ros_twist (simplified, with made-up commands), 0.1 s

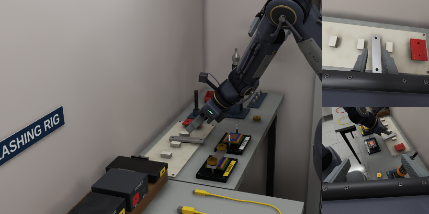R 360 -114 289, 23 78 -59, 96 -27 1, 110. L 526 177 58, 70 0 -71, 2 -100 1, 31. Camera 69 1428 619, 38 -86 -35, -92 -39 -5

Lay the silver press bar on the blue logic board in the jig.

right_twist: {linear: {x: 0.000, y: 0.000, z: 0.000}, angular: {x: 0.00, y: 0.00, z: 0.00}}
right_gripper: {position: 0.110}
left_twist: {linear: {x: -0.018, y: -0.005, z: -0.029}, angular: {x: -0.29, y: 0.05, z: 0.25}}
left_gripper: {position: 0.036}
